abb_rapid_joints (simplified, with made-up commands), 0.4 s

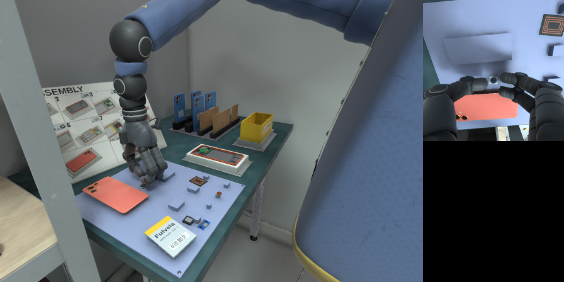R joints 112 1 -117 110 -58 13 12, 591 166 28, -2 0 -100, -100 -9 2, 20, tips 0 -22 159, 15 20 160, -15 21 160. Torso joints 695. Camera 96 413 366, 63 -67 -39, -73 -68 1
MoveAbsJ [111.7,0.9,-116.8,109.8,-57.9,12.9,12.1], v10, fine, tool0;
g_MoveTo 20.0;
Set_thumb [0.0,-22.1,158.9];
Set_index [15.2,20.1,159.7];
Set_middle [-15.2,20.6,160.1];
Set_torso [695.4];

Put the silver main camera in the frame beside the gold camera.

MoveAbsJ [109.9,0.4,-117.8,109.3,-57.5,11.1,11.8], v60, fine, tool0;
Set_thumb [0.0,-22.2,158.8];
Set_index [15.2,20.2,159.6];
Set_middle [-15.2,20.7,160.0];
